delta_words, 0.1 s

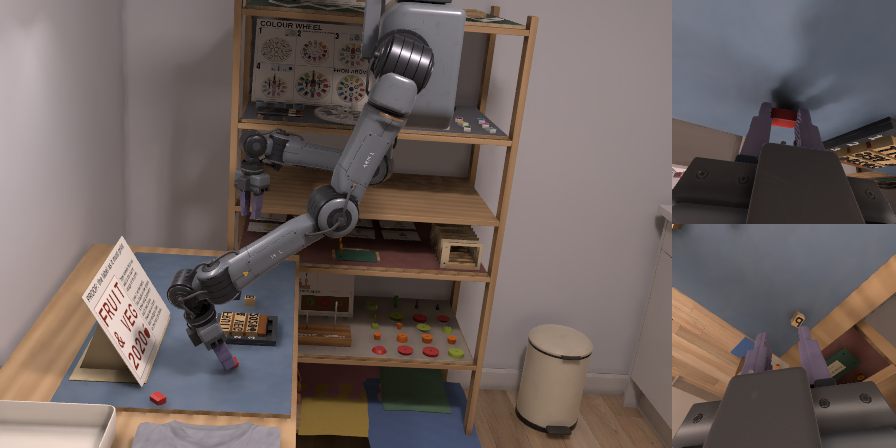R -194 719 2072, 0 100 0, -81 0 59, 33. L -183 880 1506, 42 89 17, -38 0 93, 29. Base. Camera 920, 3 33 94, 100 -8 0

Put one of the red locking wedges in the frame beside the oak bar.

R right 0 L right 3 up 22 away 3 cw 2 close 8
